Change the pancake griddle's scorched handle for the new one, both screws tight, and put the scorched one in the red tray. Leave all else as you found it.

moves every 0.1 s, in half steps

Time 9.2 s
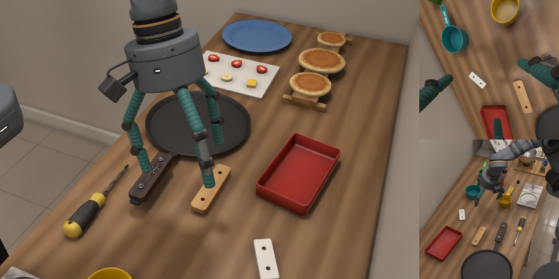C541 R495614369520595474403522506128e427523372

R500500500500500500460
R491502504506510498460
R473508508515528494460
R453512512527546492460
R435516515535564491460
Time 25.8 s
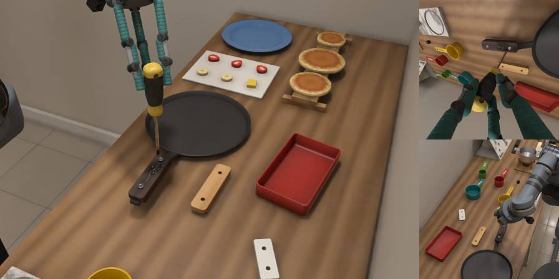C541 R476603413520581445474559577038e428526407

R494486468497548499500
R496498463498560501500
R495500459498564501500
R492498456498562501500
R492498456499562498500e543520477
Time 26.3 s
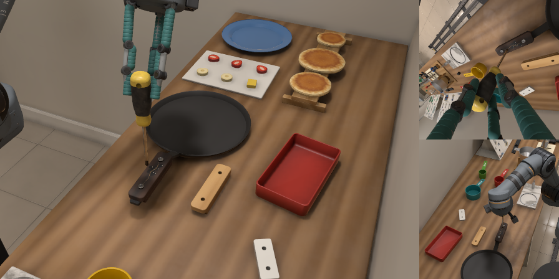C541 R474601401485580443521559578038e439530407

R492498458499560498500
R493500460500554500500
R495506472498542501500
R499510486498528501500
R500508496500514500500
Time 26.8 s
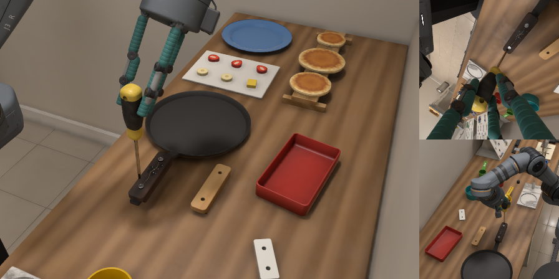C541 R473603394464580453550560562038e448534401

hold
hold
hold
hold
hold
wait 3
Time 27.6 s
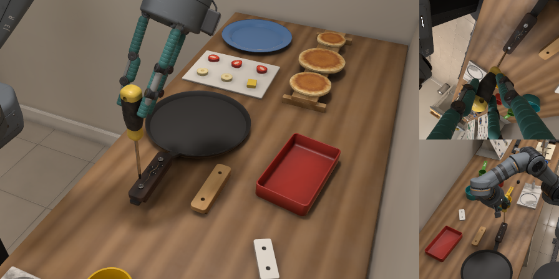C541 R473603394464581453551559563038e448534400

R497512499496496500500
R497522497495492498500
R499520498
R500512500
R500508500500500500500
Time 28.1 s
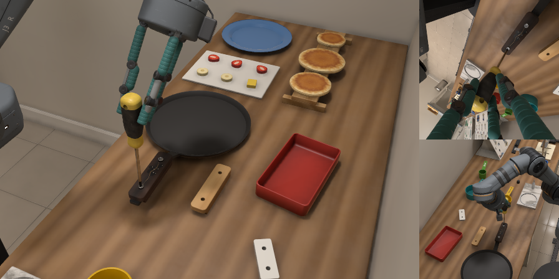C541 R472607394466580450549560563038e448535401

R500506500498498501500
R499506503497486499500
R497506503499472498500
R496504501502464499500
R496504500502464499500
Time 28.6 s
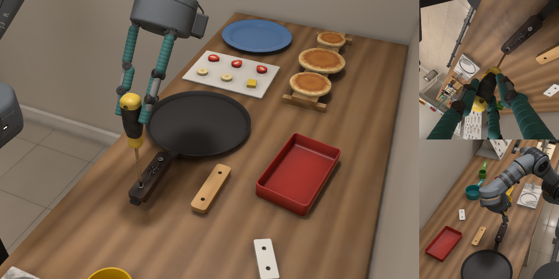C541 R471607394476579444538561570038e443533402

R498504501503464501500
R498504501501464502500
R496504501500464500500
R496504500502464499500
R497504499503464501500
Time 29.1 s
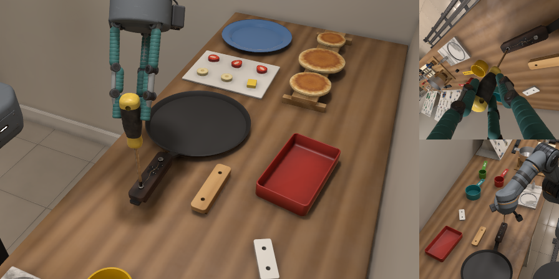C541 R470607394496579439513561578038e434528400

R497504499501466502500
R498504501501466502500
R496504500501464502500
R496504500501464502500
R497504497501466502500
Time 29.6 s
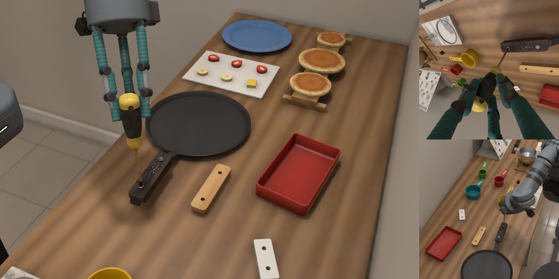C541 R469607395516579441486561578038e424524395

R497504497501466502500
R497504497501464502500
R497504497501464502500
R497504497501468502500
R499504498501480502500
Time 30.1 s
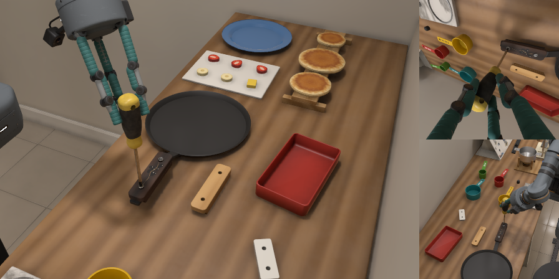C541 R468607394534579449462561569038e415521386

hold
hold
hold
hold
hold
